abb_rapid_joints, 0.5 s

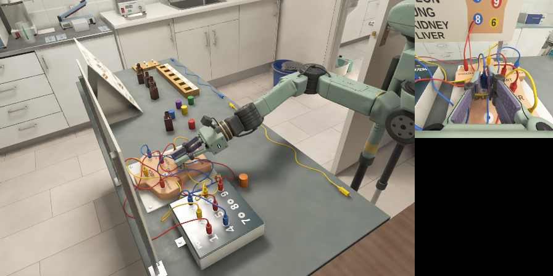R joints 90 91 -89 110 -141 34 55, 840 -307 78, 93 -13 -33, -13 -99 2, 13. Torso joints 569. Base. Camera 1032 283 611, -35 -71 -60, -87 49 -7
MoveAbsJ [90.2,91.0,-88.9,109.6,-140.7,33.7,55.2], vmax, fine, tool0;
g_MoveTo 13.2;
Set_torso [568.6];
Set_base [0.0,0.0,0.0];

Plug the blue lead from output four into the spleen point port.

MoveAbsJ [91.2,90.6,-89.0,110.9,-140.7,34.2,55.1], vmax, fine, tool0;
g_MoveTo 11.3;
Set_base [0.0,-0.2,0.0];
